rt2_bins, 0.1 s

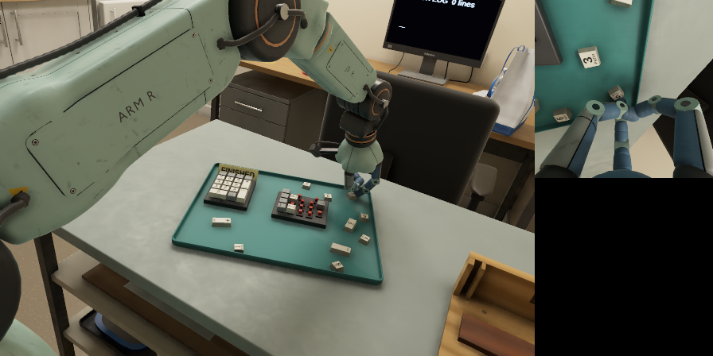R -193 -726 21, -8 -32 -94, -18 -93 33, 12, tips 0 15 124, 10 18 124, -5 -3 143. Base. Camera -318 62 468, 35 -79 -50, -88 -46 12

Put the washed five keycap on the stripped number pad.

0 130 130 128 128 128 128 238 128 128 128 128 128 128 127 132 130 128 128 128
